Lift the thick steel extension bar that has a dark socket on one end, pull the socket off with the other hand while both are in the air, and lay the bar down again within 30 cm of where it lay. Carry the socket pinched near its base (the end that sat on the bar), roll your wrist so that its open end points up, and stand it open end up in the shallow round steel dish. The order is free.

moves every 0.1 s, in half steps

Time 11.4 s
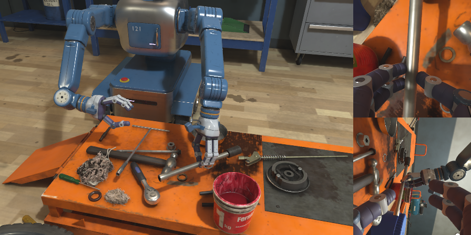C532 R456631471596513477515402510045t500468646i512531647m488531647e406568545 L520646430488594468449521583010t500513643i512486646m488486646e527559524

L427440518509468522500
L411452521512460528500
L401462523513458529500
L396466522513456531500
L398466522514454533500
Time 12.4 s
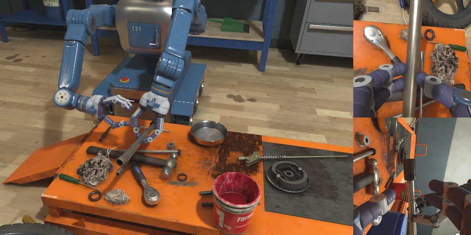C532 R456631471596513477515402510045t500468646i512531647m488531647e406568545 L472630438463588470408471528010t500512643i512486646m488485646e509545530

L471486508505488511500
L488492507
hold
L502494504
hold
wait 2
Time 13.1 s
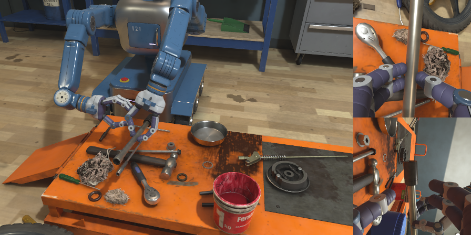C532 R456631471596513477515402510045t500468646i512531647m488531647e406568545 L469629438461587470409468524010t500512643i512486646m488485646e507545530

hold
L501494506
hold
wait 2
R510498502
R519500503500502500500
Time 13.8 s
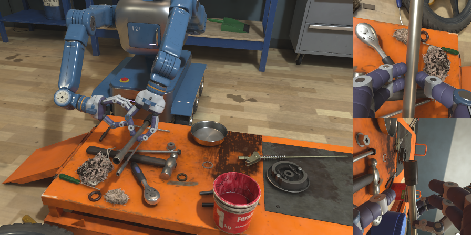C532 R457631471596513477515402510045t500468646i512531647m488531647e406568545 L469629438461587470409468524010t500512643i512486646m488485646e507544531

R532504499 Lt500465477i500534480m500535479
R542504497500502500500
R552506495500504500500
R556506494
R550504494
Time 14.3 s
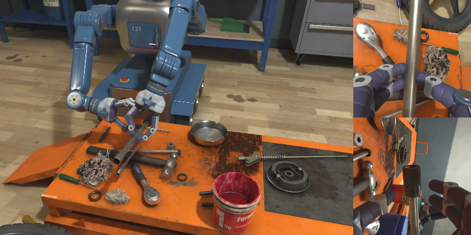C532 R468634469596513475516402509045t500468646i512531647m488531647e414570545 L469629438461587470409468524010t500512643i512486646m488485646e507544531

R537502495
R525500498
R517498499
hold
hold
